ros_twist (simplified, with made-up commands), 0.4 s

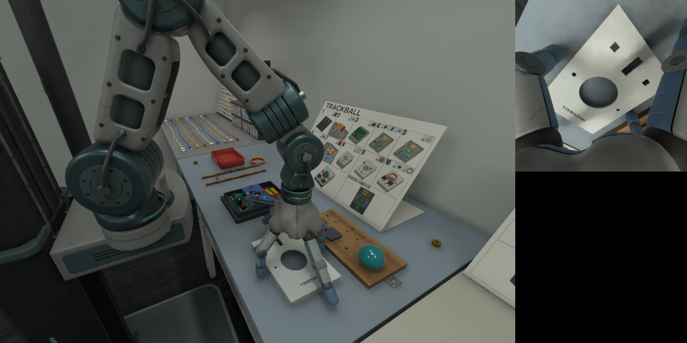R 347 -257 817, 0 0 -100, 100 2 0, 139, tips 0 -79 157, 124 0 138, 0 79 157, -124 0 138. Base. Camera 122 -572 1224, 37 81 -45, 90 -43 -2

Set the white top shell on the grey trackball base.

twist: {linear: {x: -0.001, y: 0.000, z: -0.001}, angular: {x: 0.00, y: 0.00, z: 0.00}}
gripper: {position: 0.128}
thumb: {thumb_x: 0.000, thumb_y: 0.016, thumb_z: 0.000}
index: {index_x: 0.000, index_y: 0.000, index_z: 0.000}
middle: {middle_x: 0.000, middle_y: -0.016, middle_z: 0.000}
ring: {ring_x: 0.000, ring_y: 0.000, ring_z: 0.000}
cmd_vel: {linear: {x: 0.000, y: 0.000}, angular: {z: 0.000}}
